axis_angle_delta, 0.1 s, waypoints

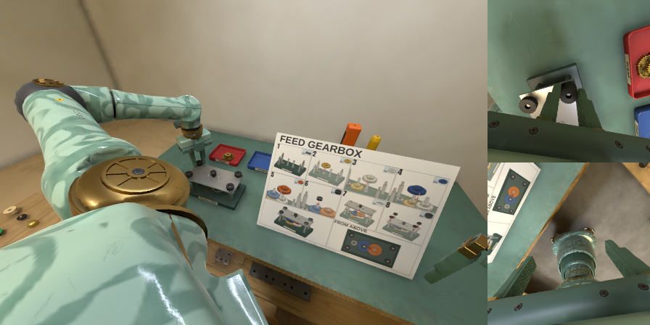R 410 -26 249, 0 0 -100, 0 -100 0, 110. L 229 627 98, 0 1 -100, 99 16 0, 25. Base. Head 62 39. Camera 132 77 523, 37 69 -63, 88 -47 0

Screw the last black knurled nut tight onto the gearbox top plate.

right position: 0.0 -0.1 0.0; rotation: 0.80 -0.59 0.02 0.1
left position: 0.1 -0.3 0.0; rotation: -0.01 0.01 -1.00 42.6; gripper: 0.0
base: 0.1 0.0 0.0
head: -0.4 0.0
